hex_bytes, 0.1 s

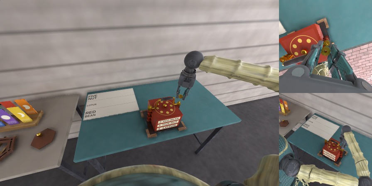R 265 454 498, 0 100 0, 91 0 -40, 25. Base. Head -10 41. Camera 695, 0 66 75, 100 0 0

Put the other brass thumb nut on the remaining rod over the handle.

80680A8667FA7FD7F0FED800800800800800
